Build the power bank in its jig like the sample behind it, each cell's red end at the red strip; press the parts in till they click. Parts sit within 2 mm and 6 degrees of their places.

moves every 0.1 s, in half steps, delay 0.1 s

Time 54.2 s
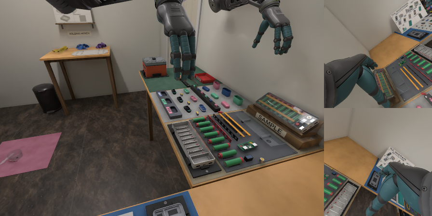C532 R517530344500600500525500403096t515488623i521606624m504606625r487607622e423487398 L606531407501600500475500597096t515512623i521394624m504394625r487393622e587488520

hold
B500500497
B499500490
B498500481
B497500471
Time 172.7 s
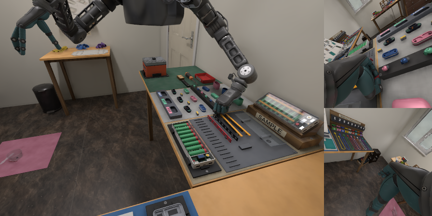C532 R390530399500600499432500427096t515488623i521606624m504606625r487607622e378526492 L577611407500600499587501550000t518464605i519443608m507456569r490460561e577518490

Lm500500497r500500497
Li501506497m500500497r500499498
Lm500500497r500499498
Lm500499498r500499499
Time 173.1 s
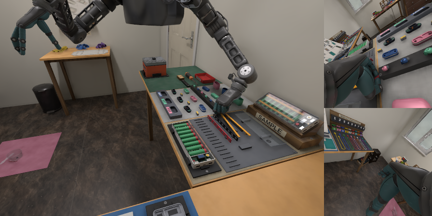C532 R390530399500600499432500427096t515488623i521606624m504606625r487607622e378526492 L577611407500600499587501550000t518464605i518443608m507456566r490459558e577518490

Lr500499499
hold
hold
L501502504
L502500500
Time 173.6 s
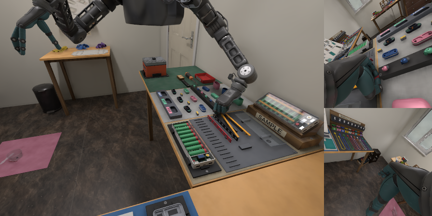C532 R390530399500600499432500427096t515488623i521606624m504606625r487607622e378526492 L577611407500600499587501550000t518464605i518443608m507455564r490458557e577518490

L500496500
L500490498i501503498
L500486498t501498500i500502499m500500501r500500501
L500484498m500500502r500501502
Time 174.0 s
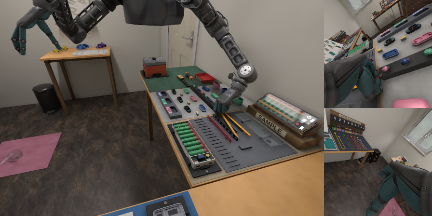C532 R390530399500600499432500427096t515488623i521606624m504606625r487607622e378526492 L577609407500600499587500550000t517465606i519445608m507455565r490458557e577517490

L500480498m500501503
L500476500
L500472485
L499468463e503512486
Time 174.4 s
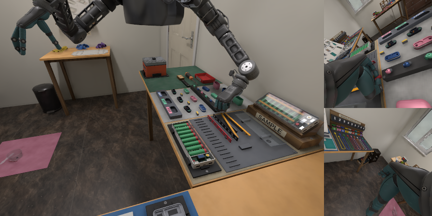C532 R390530399500600499432500427096t515488623i521606624m504606625r487607622e378526492 L577605407500600499587500550000t518465607i519445608m507456567r490459559e578515491

L499472432500492500500e489550470
L498488404500480500500e487566453
L497498390500462500500e493560447
L502500387500444500500
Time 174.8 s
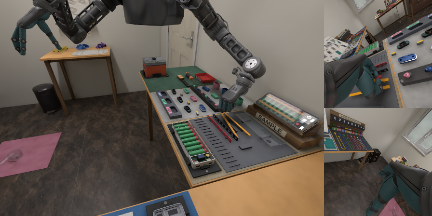C532 R390530399500600499432500427096t515488623i521606624m504606625r487607622e378526492 L577601390500600500581500559000t518465607i519445608m507457567r490459559e577526482

L502500387500432500500
L500500388500430500500e495536453
L498500388499430498500t500497498r500500501e487544447
L500504386499428498500t501496498e466560438
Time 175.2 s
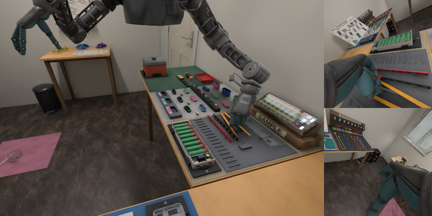C532 R390530399500600499432500427096t515488623i521606624m504606625r487607622e378526492 L577600366500600501544500590000t518465607i519445608m507457567r490459559e575535471

L499512390498428500500t501495498i501503499m500499499r500499500e461560428
L498520396500430500500m500499498r500499498e470546422
L499528415500436498500e481532429
L501536440499448498500i500504498m500500498e485522447
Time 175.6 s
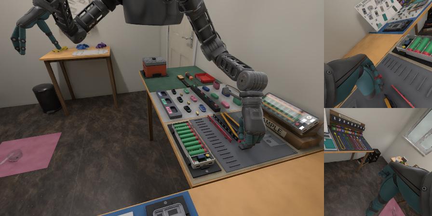C532 R390530399500600499432500427096t515488623i521606624m504606625r487607622e378526492 L578603343499600501493499600000t518464606i519444608m507456566r490458559e569545455

L500536469499466498500r500500499e488516468
L499526489499484498500e489510485
L499514498t501497498
L500504500500498500500t500498499i500502499m500500501r500500501
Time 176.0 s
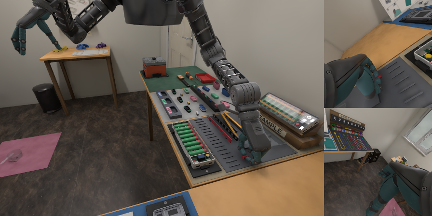C532 R390530399500600499432500427096t515488623i521606624m504606625r487607622e378526492 L578609337501600500472500596000t518464606i519445608m507456565r490458558e567548451

Lt500499500i500501500
Lt500499500i500499500m500500499r500500499
Lt500502500i500498500m500500499r500500499
Lt500504500i499496499
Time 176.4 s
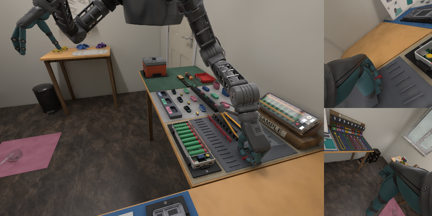C532 R390530399500600499432500427096t515488623i521606624m504606625r487607622e378526492 L578610337500600500472500596000t518465607i518443609m507456565r490458558e567548451

Lt500508501i499491499m500501503r500501503
Lt500505500i499493499m500500506r500501505
Lt500502500m499500506r500501506
Lm499500506r500501505
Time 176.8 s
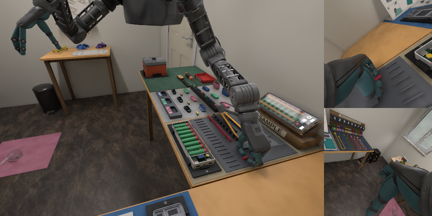C532 R390530399500600499432500427096t515488623i521606624m504606625r487607622e378526492 L578610337501600500472500596011t518471607i518435608m507456569r490459561e567548451

hold
Lr500500502
L500494500i500501500m500500502r500500501
L500486500m500500501
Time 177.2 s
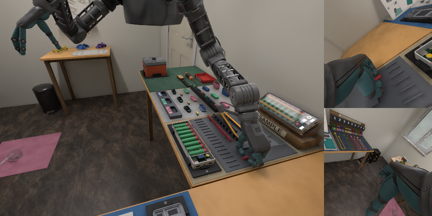C532 R390530399500600499432500427096t515488623i521606624m504606625r487607622e378526492 L578610337501600500472500596010t518471607i517435608m506457573r490460565e567548451

L500478500
L500470500
L500466500
L500468500
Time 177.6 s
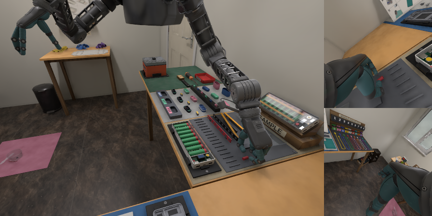C532 R390530399500600499432500427096t515488623i521606624m504606625r487607622e378526492 L578604337501600500472500596010t518471607i518435608m506457574r490460566e568547451

L500478500
L500490500
hold
L500500500
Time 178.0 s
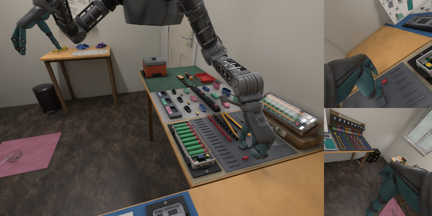C532 R390530399500600499432500427096t515488623i521606624m504606625r487607622e378526492 L578600337501600500472500596010t518471607i518435608m506457574r490460566e569546452

hold
Lt500501501i500499503
Lt500508510i498490512
Lt499523517i497474517
Lt498534514i498466511
Lt500532506i500473503
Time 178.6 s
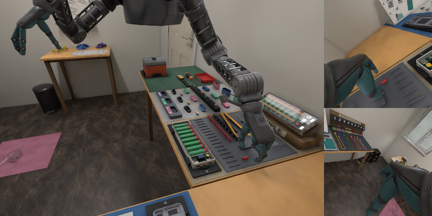C532 R390530399500600499432500427096t515488623i521606624m504606625r487607622e378526492 L578600337501600500472500596046t517493623i514408625m506457574r490460566e569546452

Lt498518500i501486499
Lt499507498
hold
Lt499498500i500501500
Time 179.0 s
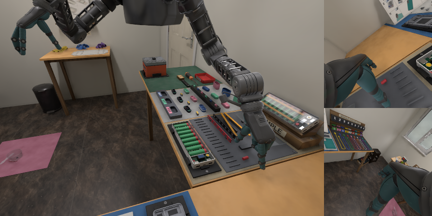C532 R390530399500600499432500427096t515488623i521606624m504606625r487607622e378526492 L578600337501600500472500596071t516512623i515396624m506457574r490460566e569546452

hold
L498500500t500498501
L494500499501500496500
L490500498502500490500t500498501i500499500
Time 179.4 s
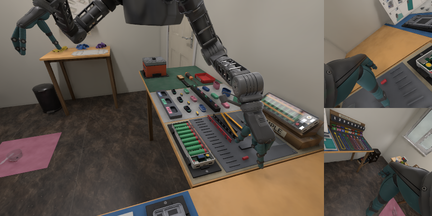C532 R390530399500600499432500427096t515488623i521606624m504606625r487607622e378526492 L577600337502600501472500596066t515510624i515400626m506457574r490460566e568547451

L489500495504498483500t500487501i500509500
L487502495508498477500
L485500494509498471500t500490499i500509499
L485500494510496469500t500492499i500509499
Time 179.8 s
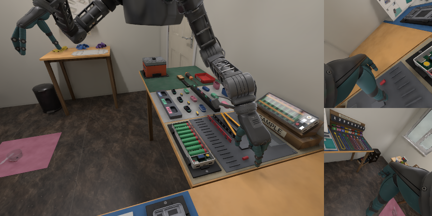C532 R390530399500600499432500427096t515488623i521606624m504606625r487607622e378526492 L575600336518598506470500596048t515496625i515410626m506457574r490460566e566549448

L485502494510496469500t500489500i500511500
L485502494510496469500t500488500i500512500
L485502494510496469500t500489500i500512500
L485504494510496469500t500491500i500512500
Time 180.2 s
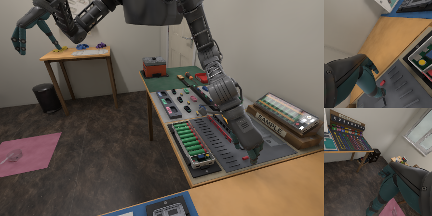C532 R390530399500600499432500427096t515488623i521606624m504606625r487607622e378526492 L573600335539591514467500594028t515483624i515425625m506457574r490460566e562551442

L485504494510498469500t500491500i500512500
L487504495510498469500t500491500i500505500
L487504493511496472500t500497500
L487508495511496472500t501486496i502517495m500500499r500500499
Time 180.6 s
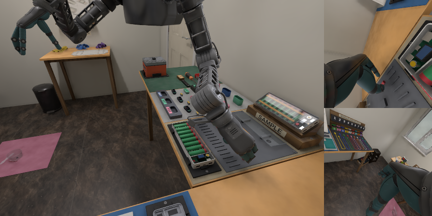C532 R390530399500600499432500427096t515488623i521606624m504606625r487607622e378526492 L571601334557579522465500594014t515474625i516434626m506457574r490460566e558552435

L489508495511496474500t500496500i500503500m500500501r500500501
L494506499508498477500t501485496i502513496m500500499r500500499
L497504497506498485500t503473489i505524488m500500497r500500497
Lt499504501i498494501m500500501r500500501
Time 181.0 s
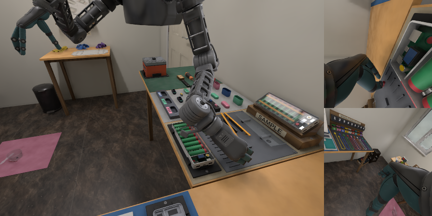C532 R390530399500600499432500427096t515488623i521606624m504606625r487607622e378526492 L570601334569567528463500593000t516459621i517449621m506457573r490460564e555553429

L500502500500500498500m500500502r500500502
Lt499511503i498488504
hold
Lt500502501
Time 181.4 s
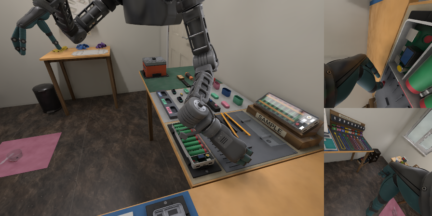C532 R390530399500600499432500427096t515488623i521606624m504606625r487607622e378526492 L570602334570566528463500593008t515470624i515437626m506457575r490460566e555553429

Li500499500
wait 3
L507506504
L515514506500498500500
L518518509t500499500
